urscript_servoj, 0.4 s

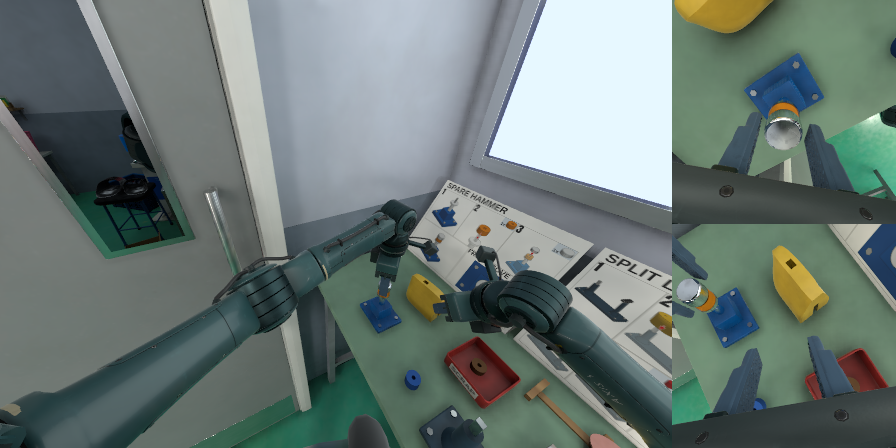R joints 24 44 -29 129 -144 91 35, 450 -204 167, 54 11 -83, 22 -98 1, 46. L joints 66 -13 -57 47 47 -98 125, 534 -75 131, 1 0 -100, -97 25 -1, 43. Torso joints 491. Base. Camera 118 10 589, 83 9 -55, 11 -99 0
servoj([0.4234, 0.7601, -0.5131, 2.2586, -2.5161, 1.5802, 0.6142]) # right
rq_move(149) # right
servoj([1.1580, -0.2231, -1.0011, 0.8276, 0.8141, -1.7190, 2.1838]) # left
rq_move(155) # left
set_torso([0.491])
set_base([0.000, 0.000, 0.0000])

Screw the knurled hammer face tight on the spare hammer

servoj([1.1668, -0.2161, -1.0222, 0.8269, 0.8433, -1.7064, 1.8987]) # left
rq_move(203) # left
